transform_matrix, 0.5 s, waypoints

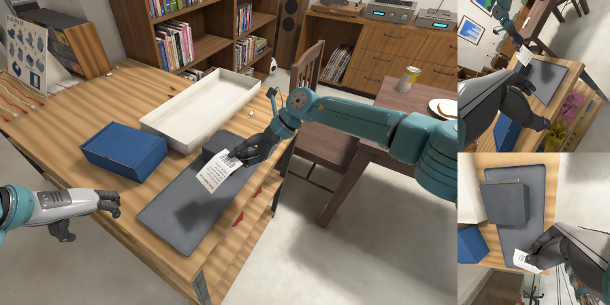R 553 -14 154, -20 95 -26, 6 -25 -97, 0, tips 15 40 124, 20 50 125, 5 51 125. L 351 271 172, 13 12 -98, -64 77 1, 70, tips 15 -4 125, 21 -89 125, 4 -89 126. Base. Head 0 46. Camera 138 -2 597, 70 0 -72, 0 -100 0
right matrix: 0.979 0.055 -0.195 0.553 0.203 -0.252 0.946 -0.014 0.003 -0.966 -0.258 0.154; gripper: 0.000; thumb: 0.015 0.040 0.124; index: 0.020 0.050 0.125; middle: 0.005 0.051 0.125
left matrix: -0.761 -0.636 0.128 0.351 -0.626 0.771 0.115 0.271 -0.173 0.007 -0.985 0.172; gripper: 0.070; thumb: 0.015 -0.004 0.125; index: 0.021 -0.089 0.125; middle: 0.004 -0.089 0.126
base: 0.000 0.000 0.000
head: 0.000 0.800

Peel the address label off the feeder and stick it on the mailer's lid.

right matrix: 0.979 0.055 -0.196 0.553 0.203 -0.254 0.946 -0.013 0.003 -0.966 -0.260 0.154; thumb: 0.017 0.053 0.118; index: 0.020 0.041 0.121; middle: 0.004 0.047 0.123
left matrix: -0.761 -0.636 0.129 0.351 -0.626 0.771 0.113 0.272 -0.171 0.005 -0.985 0.172; thumb: 0.015 -0.005 0.125
base: 0.001 0.125 -0.150
head: 0.001 0.801
